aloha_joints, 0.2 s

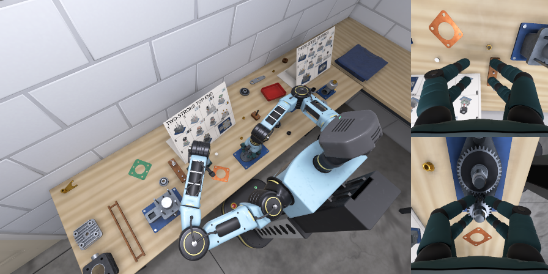R joints 78 20 -93 120 -103 89 100, 303 7 81, 0 1 -100, -100 -1 0, 14, tips 20 -14 128, 19 16 129, -19 20 130, -19 -20 130. L joints 111 84 -105 130 96 -93 -41, 361 309 182, 0 0 -100, -6 100 0, 31, tips 18 24 131, 19 -23 131, -19 -24 131, -19 24 131. Torso joints 660. Base. Camera 132 493 1068, 35 -31 -88, -60 -80 4
[1.942, 1.458, -1.828, 2.263, 1.667, -1.630, -0.713, 0.28, 0.018, 0.024, 0.131, 0.019, -0.023, 0.131, -0.019, -0.024, 0.131, -0.019, 0.024, 0.131, 1.361, 0.343, -1.623, 2.098, -1.806, 1.550, 1.753, 0.12, 0.020, -0.014, 0.128, 0.019, 0.016, 0.129, -0.019, 0.020, 0.130, -0.019, -0.020, 0.130, 0.660, 0.000, 0.000, 0.000]

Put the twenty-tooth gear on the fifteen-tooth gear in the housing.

[1.942, 1.458, -1.828, 2.263, 1.667, -1.630, -0.713, 0.28, 0.018, 0.024, 0.131, 0.019, -0.024, 0.131, -0.019, -0.024, 0.131, -0.019, 0.024, 0.131, 1.335, 0.342, -1.657, 2.082, -1.851, 1.521, 1.747, 0.00, 0.019, 0.000, 0.122, 0.019, -0.012, 0.114, -0.019, -0.011, 0.114, -0.019, 0.011, 0.114, 0.660, 0.000, 0.000, 0.000]
